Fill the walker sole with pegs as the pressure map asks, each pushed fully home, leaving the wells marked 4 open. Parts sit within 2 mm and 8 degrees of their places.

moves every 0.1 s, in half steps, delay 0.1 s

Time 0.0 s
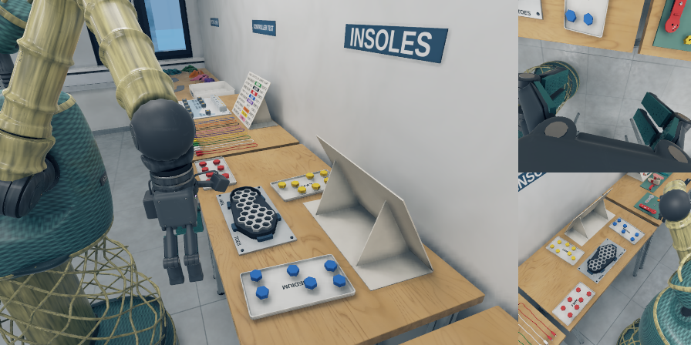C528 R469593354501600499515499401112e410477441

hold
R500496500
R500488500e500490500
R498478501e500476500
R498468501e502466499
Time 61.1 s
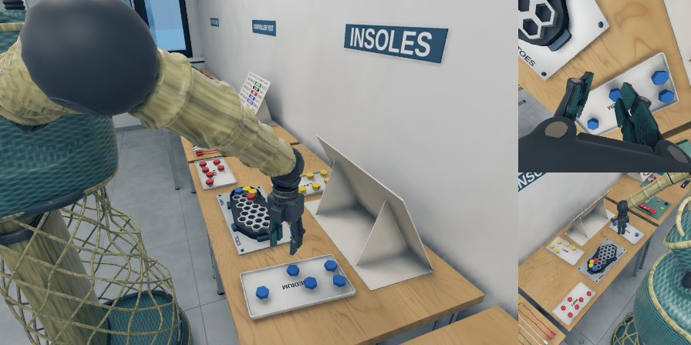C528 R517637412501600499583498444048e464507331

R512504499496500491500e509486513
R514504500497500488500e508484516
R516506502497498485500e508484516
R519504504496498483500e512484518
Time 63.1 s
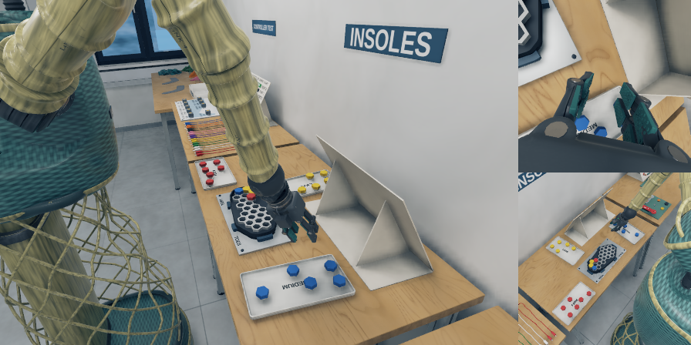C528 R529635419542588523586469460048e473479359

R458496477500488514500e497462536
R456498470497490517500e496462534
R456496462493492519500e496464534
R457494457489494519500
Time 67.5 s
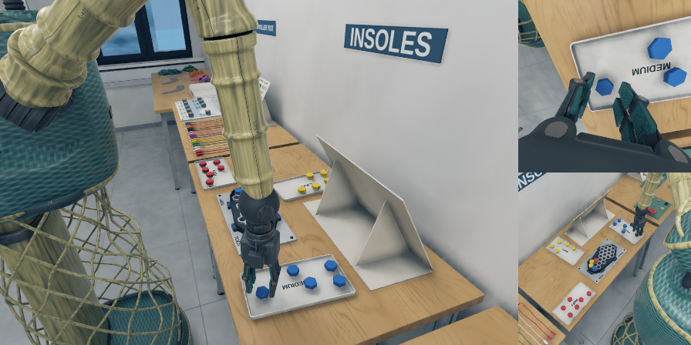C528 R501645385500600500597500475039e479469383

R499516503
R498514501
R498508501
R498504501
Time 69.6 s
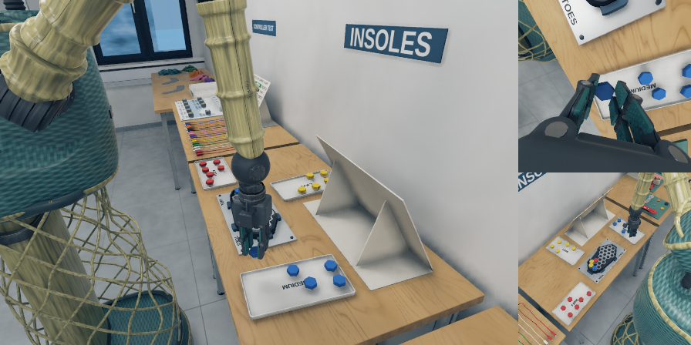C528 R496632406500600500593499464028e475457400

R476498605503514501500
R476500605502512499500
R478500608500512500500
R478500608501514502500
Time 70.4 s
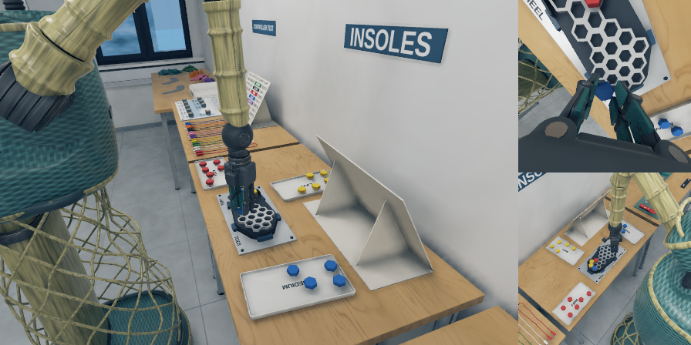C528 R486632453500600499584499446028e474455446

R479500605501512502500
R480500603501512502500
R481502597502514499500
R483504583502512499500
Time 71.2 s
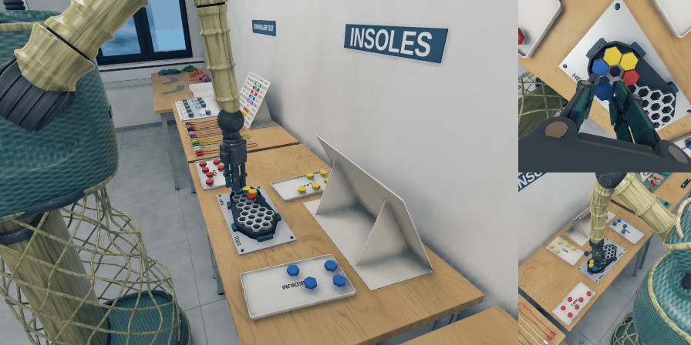C528 R478634488500600500575500433028e463458477

hold
R500500500
hold
hold
hold
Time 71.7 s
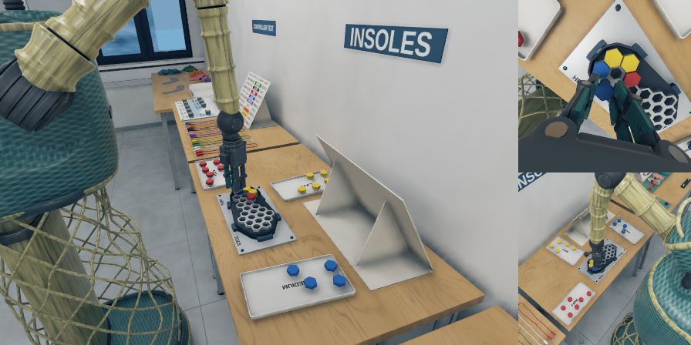C528 R478635488500600500574500433028e463459478

hold
R500504500
R502510499
R502516499500498500500
R500520500
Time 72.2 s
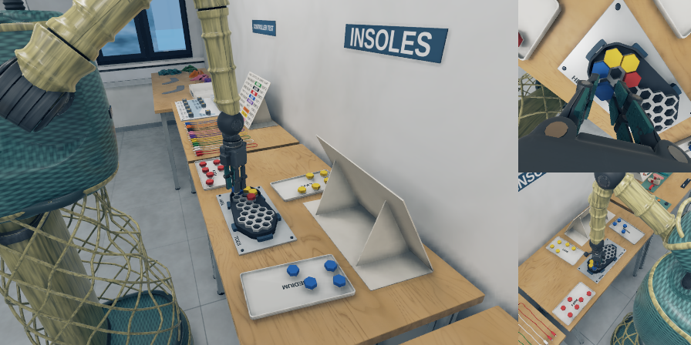C528 R478636488500600500574500433028e464460478

R500520500
R500516500
R500512500
R498510501
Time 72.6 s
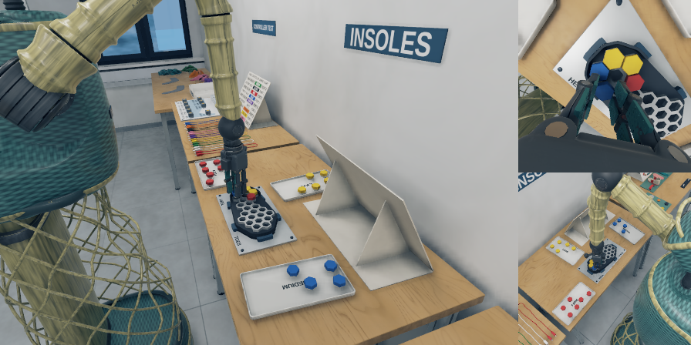C528 R478640488500600500575500434028e466464479

R498506501
R500504500500500500510
R500502500500500500508
hold
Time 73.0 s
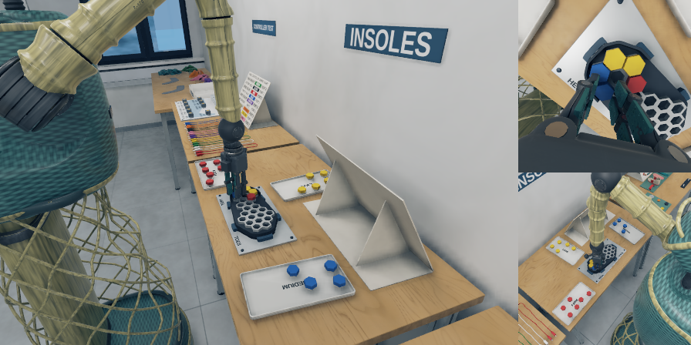C528 R478642488500600500575500434032e467465479

hold
R500500500
R500494500
R500488500500500500476
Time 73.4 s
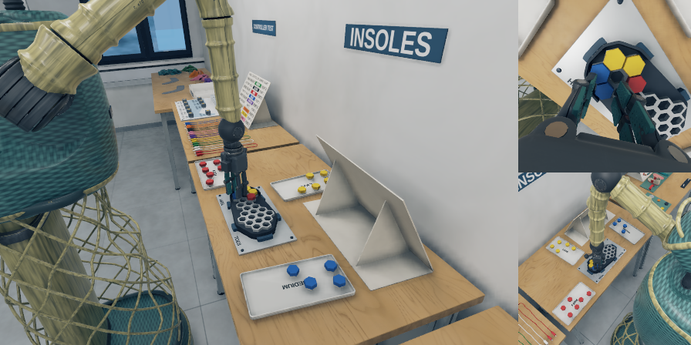C528 R478642488500600500575500434037e467465479

hold
hold
R500500500
hold
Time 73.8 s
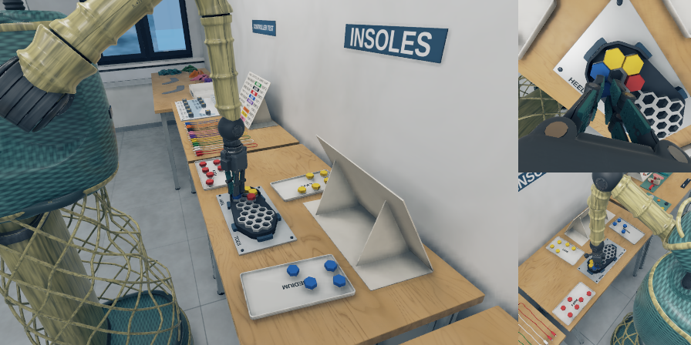C528 R478640488500600500575500434013e466463479

R500506500
R500510500
R498512501
R498510501
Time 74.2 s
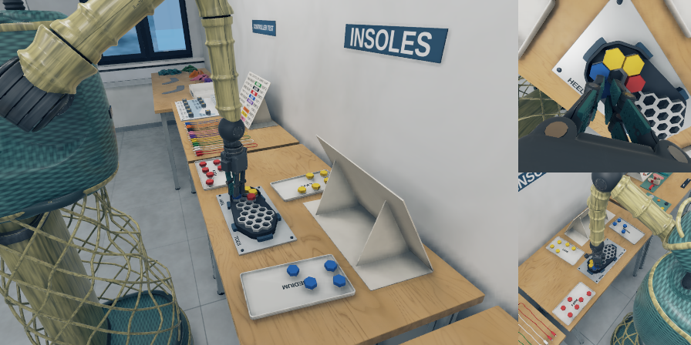C528 R478641488500600500575500434013e467465479

hold
R500508500
hold
hold
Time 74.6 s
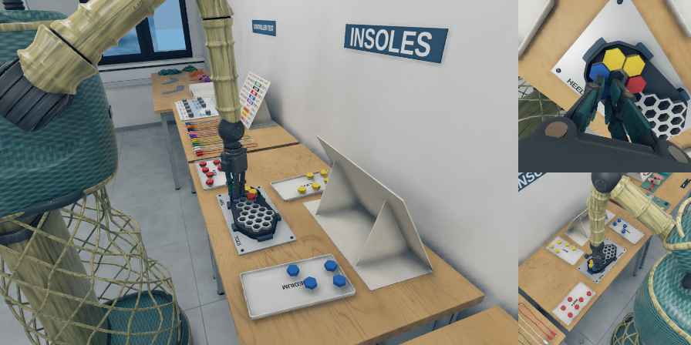C528 R478642488500600501575500434012e467465479

R500500500
R500492500498502501500
R511480505498512501500
R524470511500524500535
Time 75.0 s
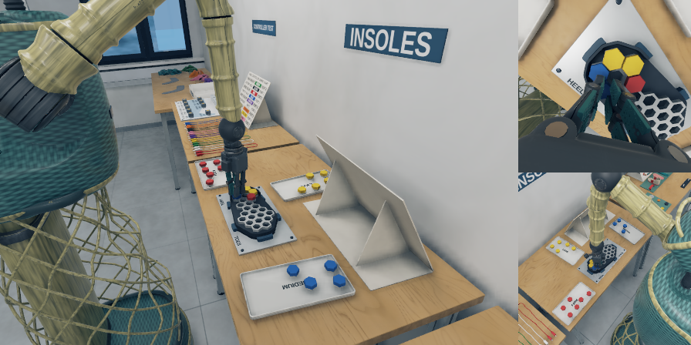C528 R479641488500600500573500432013e467464479

R544472519500532500500
R563482525500534500500
R572492529500534500500
R573496530499536498500
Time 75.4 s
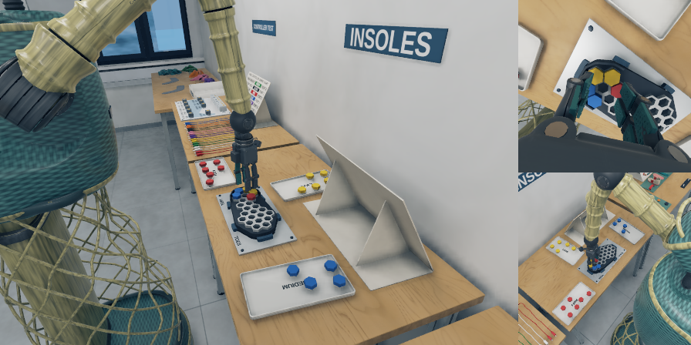C528 R490636493500600500555501417048e465461478

R572496529499536498500
R572498529500536500500
R575500527500536500500
R577502525499534498500
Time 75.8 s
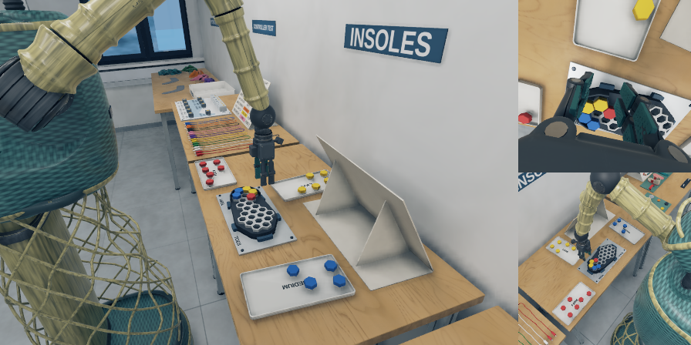C528 R506635499499600500530500405048e466465481

R576500524501534497500
R575498522502536499500
R575498519500536500500e505534526
R577500518499534498500
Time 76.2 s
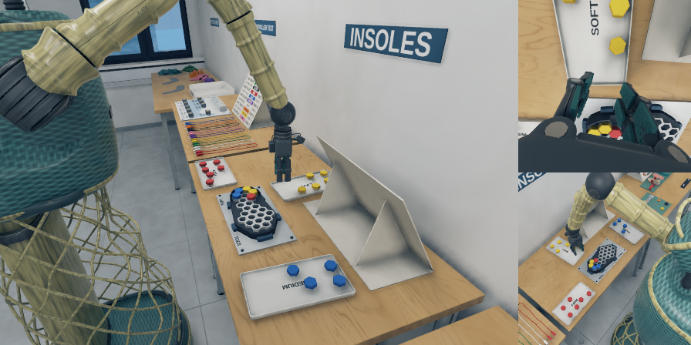C528 R523635504499600500503500400048e468472485

R576502517499534498500
R578502516501534497500e521540506
R577506514501524497500e531540489
R572512510500512500500e531544489
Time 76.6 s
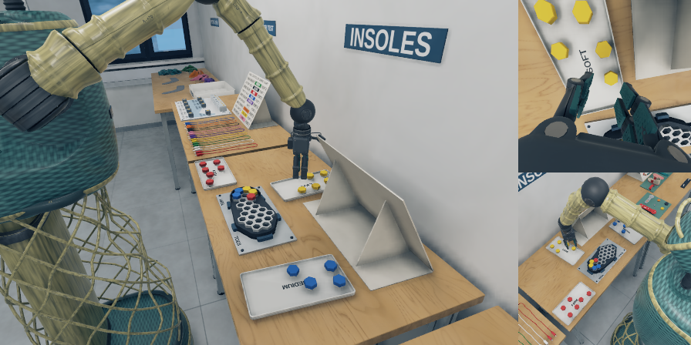C528 R540635508500600500478500403048e470481490

R563520508
R549528508
R528532506
R514530503
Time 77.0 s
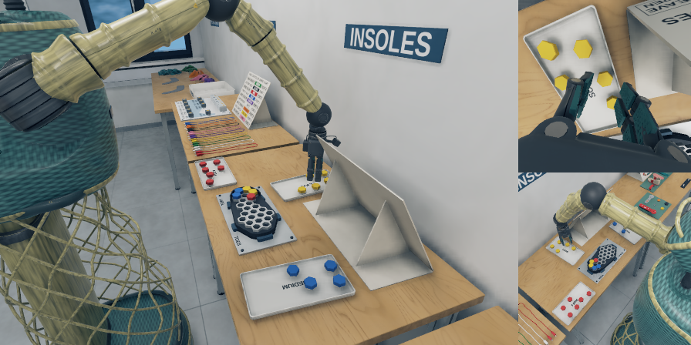C528 R553641510499600500475499403048e477491488

R506522501
R500514500501500497500
R498506501
hold
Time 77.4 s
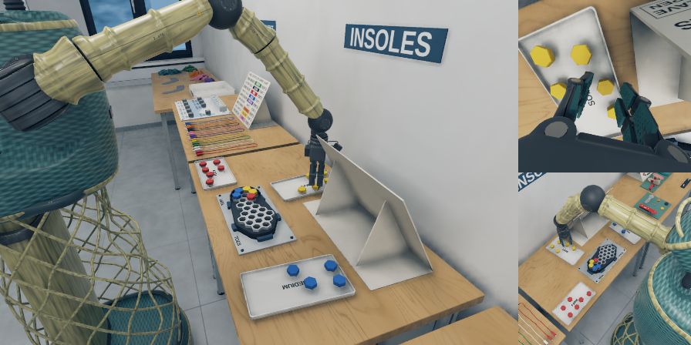C528 R554645510500600500475500403048e479496488

hold
hold
hold
R501508497500500500492
R499516496
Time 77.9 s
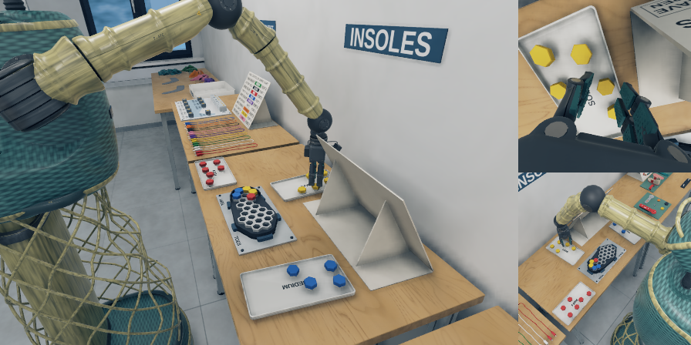C528 R554645510500600500475500403048e479496489

R501518497
R500514500
R500508500
R500502500
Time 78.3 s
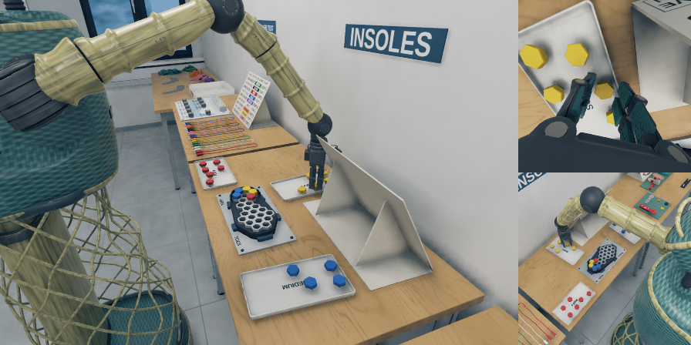C528 R554649509500600500475500403040e480499488

R500500500
R500500500500500500478
hold
hold
hold
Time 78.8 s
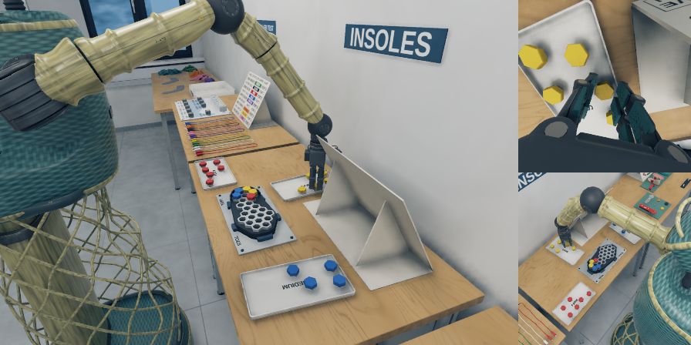C528 R554649509500600500475500403029e480499488

hold
hold
R500490500
R498480501
R498462501
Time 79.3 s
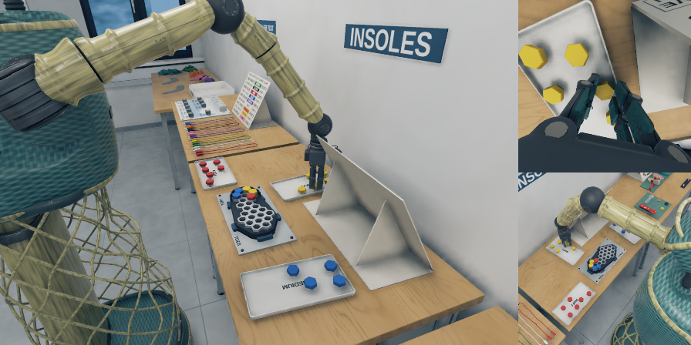C528 R554649509500600500475500403028e480499488

R493448500
R474438498
R455440497500498500500
R435458496500488500500
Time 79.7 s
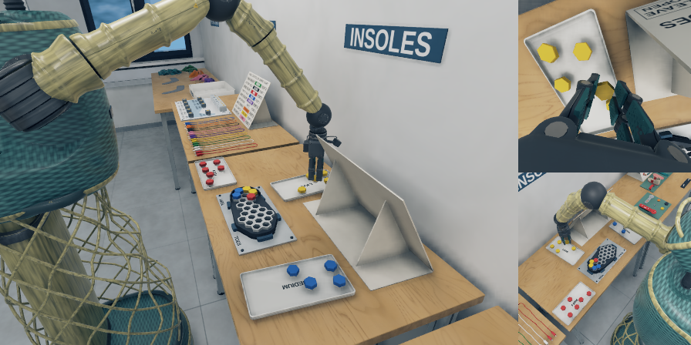C528 R552638509500600500475500403028e476489488

R421480493499476503500
R416494486499468503500
R417498476499466503500
R418500471500466500500
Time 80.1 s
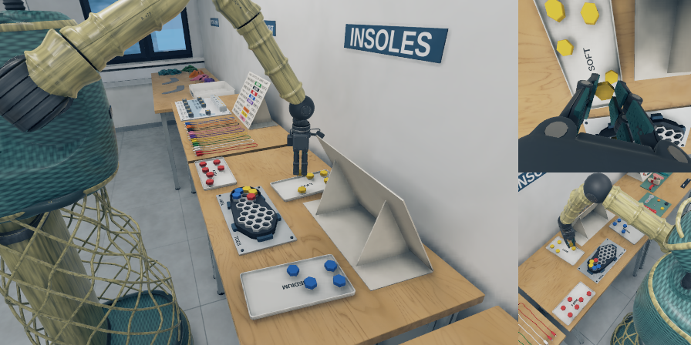C528 R535632507500600500491500400028e470476486

R417500469500464500500
R419500465499464503500
R422500463499466503500
R422500463499466503500
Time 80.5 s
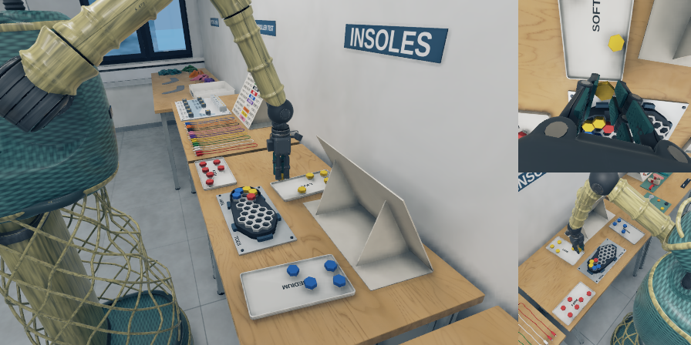C528 R517632500501600500518500402028e468467480

R423498460500464500500
R422500458500464500500
R423502460498466501500
R431504465499466503500
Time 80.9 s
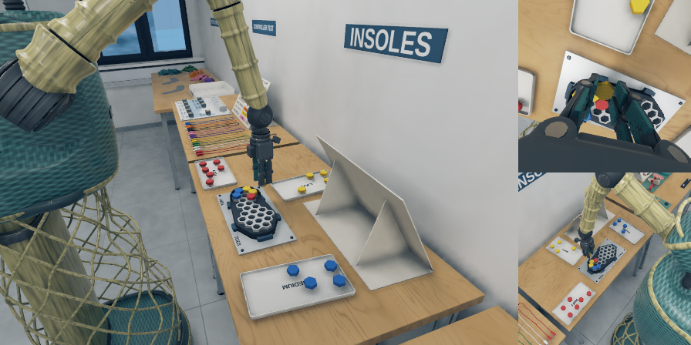C528 R500632491501600500544500410028e467461474

R438506469499464503500
R452508474500464500500
R463512481500468500500
R479514490498478501500
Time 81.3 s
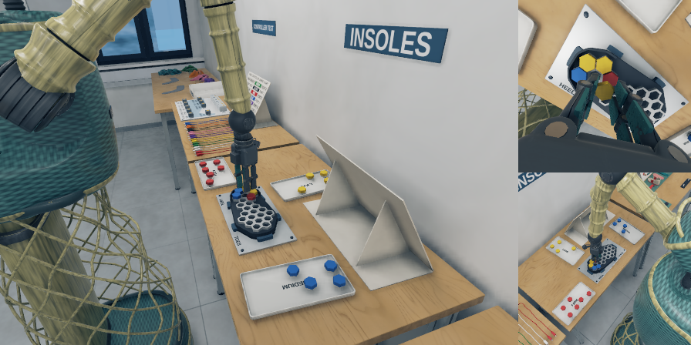C528 R487634484500600500566500425028e466458472

R492514496498488501500
hold
hold
hold
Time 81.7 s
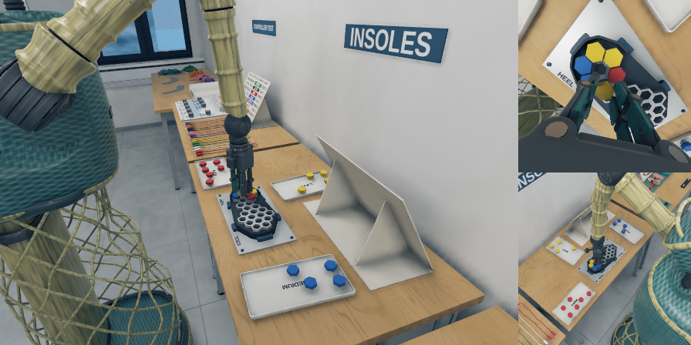C528 R484636483500600499574500433028e467460472

R498500501
hold
hold
hold
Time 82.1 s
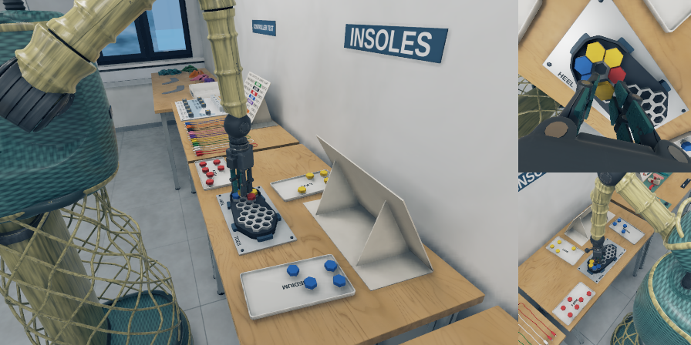C528 R484636483500600499574500433028e467460472

hold
hold
hold
R500508500
R499518498502498499500
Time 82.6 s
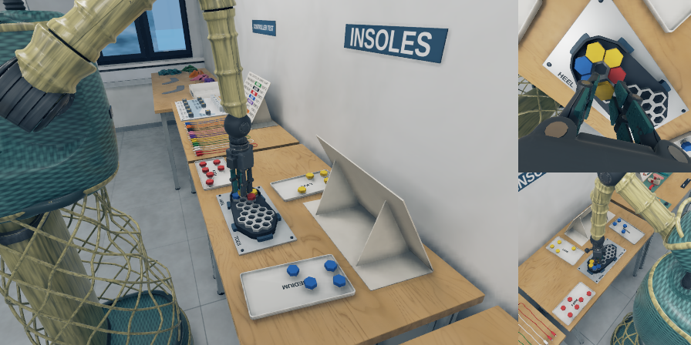C528 R484637483500600500574500433028e467460472

R500520500
R500516500
R500512500
R500508500
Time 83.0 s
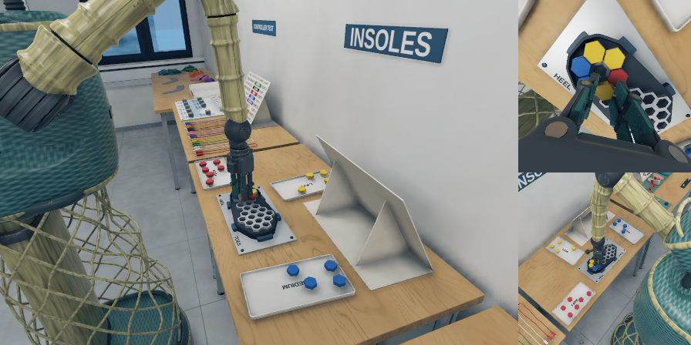C528 R484641483500600500575500433028e470464473

R500504500
R500502500500500500510
R500502500500500500508
hold
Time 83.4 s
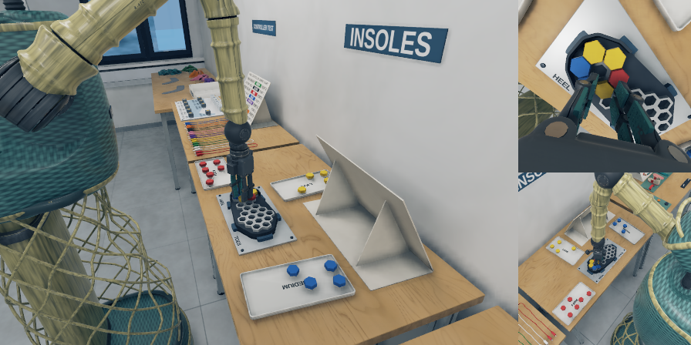C528 R484642483500600500575500433038e470465474

hold
R498500501
R498494501
R500488500498500501476
R500490500
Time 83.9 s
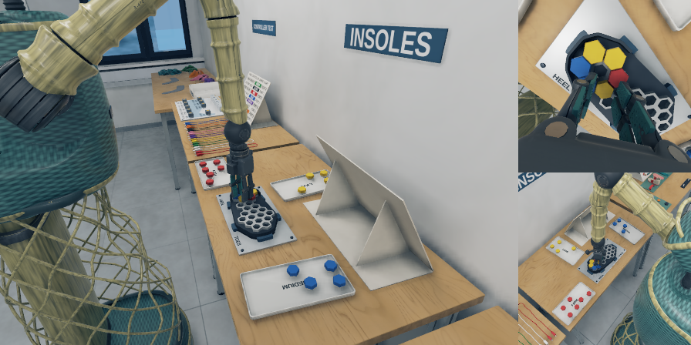C528 R484641483500600500575500433037e470465474

hold
hold
R500502500
R500506500
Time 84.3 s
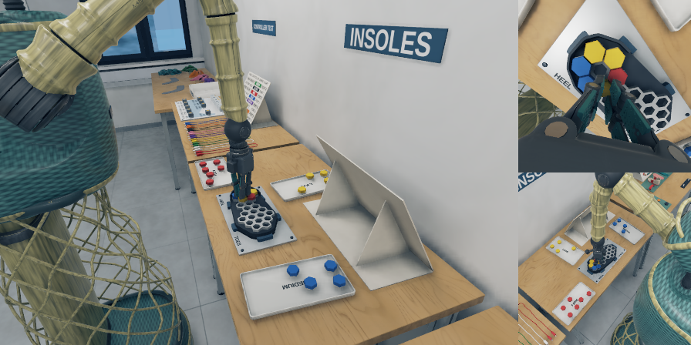C528 R484640483500600500575500433013e469464474

R500510500
R500512500
R500510500
hold
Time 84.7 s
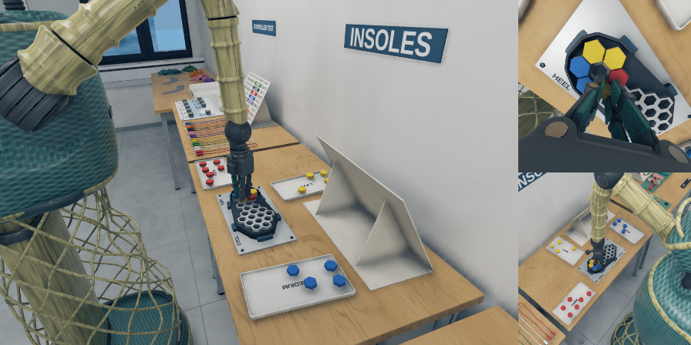C528 R484642483500600500575500433013e470465474

R500508500
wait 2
R499496503
R496484508
R479472526500506500500
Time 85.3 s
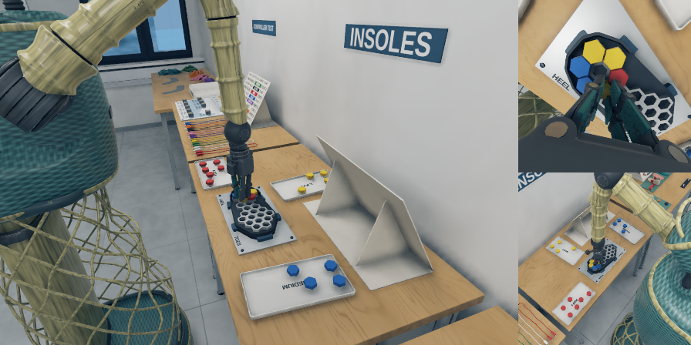C528 R484642483500600500575500433013e470465474

R461468543500510500500
R472478533
R492494513500502500500
Re510500486
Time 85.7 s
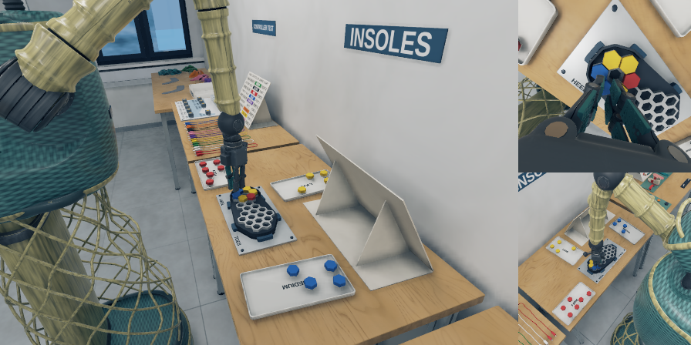C528 R478636489501600499572499430013e463460479

R502502496
hold
Re505500489
hold
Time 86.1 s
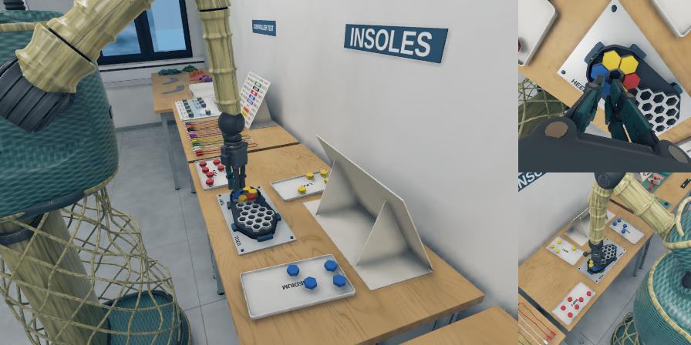C528 R479636489500600500571500430013e464460477

R502500499
Re508500490
hold
Re508502490
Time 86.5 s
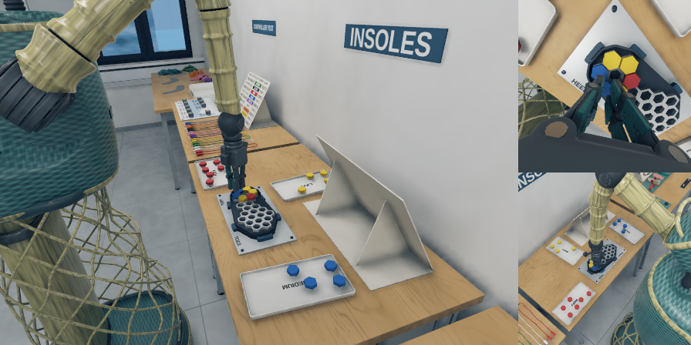C528 R479636489500600500571500430013e465460475

hold
Re507502488
hold
R500500500e508502487
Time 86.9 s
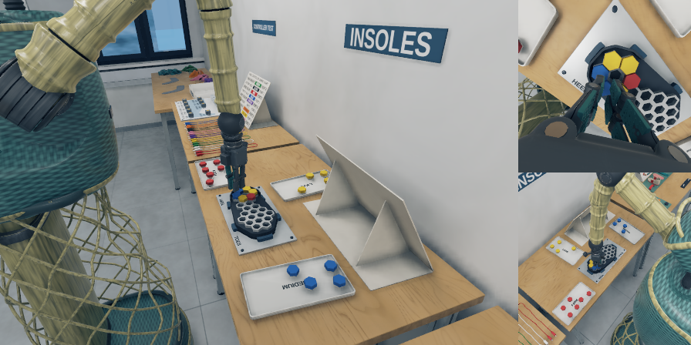C528 R478636489500600500571500430013e467460473

Re509502484
Re509502484
Re510502486
R500500500e511502483
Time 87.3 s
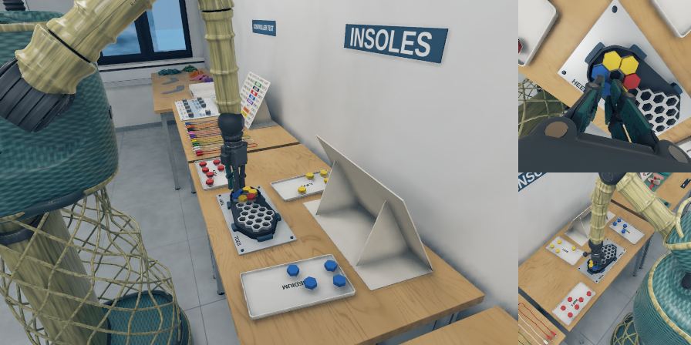C528 R478636489500600500571500430013e468460470

Re512502482
Re513502479
Re513504477
Re516506473
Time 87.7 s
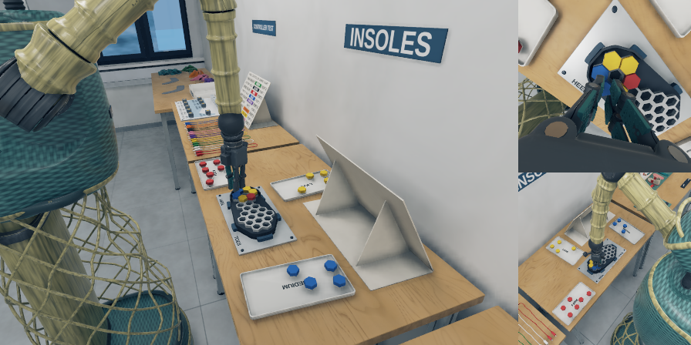C528 R478636489500600500571500430013e471461466

Re517506467
Re519508463
Re523510458
Re527512453
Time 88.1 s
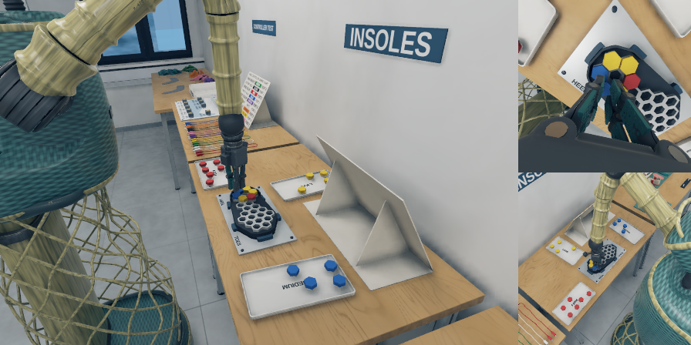C528 R478636489500600500571500430013e475462459

Re529518447
Re530522441
R500500500e530524437
Re530528434
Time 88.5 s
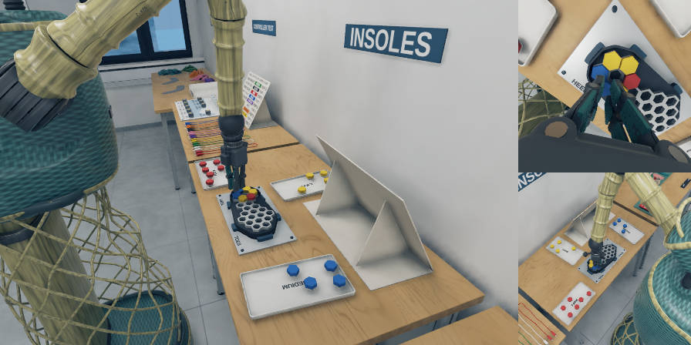C528 R478636489500600500571500430013e481466448

Re531534431
Re529536432
Re530542430
R498500501500500500535e527544432
